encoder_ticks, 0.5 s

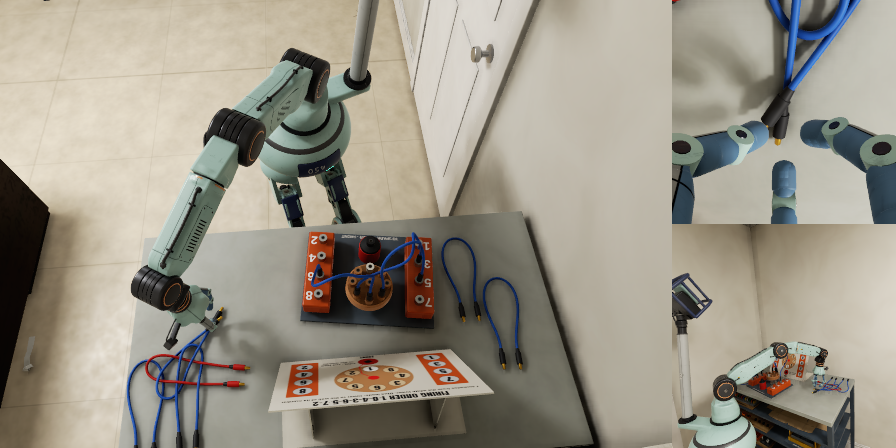R joints 50 57 48 11 79 110, 416 -476 68, -4 16 -99, -95 -30 -1, 27, tips 0 -21 146, 19 11 147, -19 11 147. Torso joints 272. Base. Camera 906 -359 1213, -44 21 -87, 44 90 0
2612,2695,2593,2169,2943,3295,27,0,-21,146,19,11,147,-19,11,147,272,0,0,2048

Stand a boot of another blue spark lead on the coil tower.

2611,2774,2510,2180,2973,3364,27,0,-21,146,18,11,147,-18,11,147,272,0,0,2048
